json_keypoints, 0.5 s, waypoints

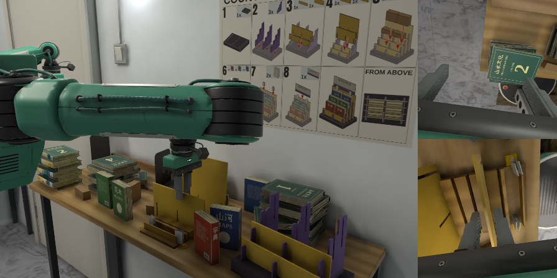R 465 -261 898, -1 2 -100, -100 -6 1, 20. L 442 490 1096, 1 0 -100, 0 -100 0, 110. Base. Camera -147 -945 1283, 70 67 -24, 69 -73 -1
{"right": {"points": [465.5, -262.6, 1017.6, 484.7, -259.6, 897.5, 444.5, -261.9, 897.7]}, "left": {"points": [441.1, 490.6, 1216.0, 442.3, 425.4, 1096.1, 442.2, 555.4, 1095.9]}, "base": [0.0, 0.0, 0.000]}

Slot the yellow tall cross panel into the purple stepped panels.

{"right": {"points": [465.3, -262.7, 1010.6, 484.7, -259.7, 890.5, 444.5, -261.9, 890.7]}, "left": {"points": [442.2, 490.1, 1216.1, 442.4, 425.0, 1096.2, 442.3, 555.0, 1096.1]}, "base": [0.4, -0.3, 0.000]}
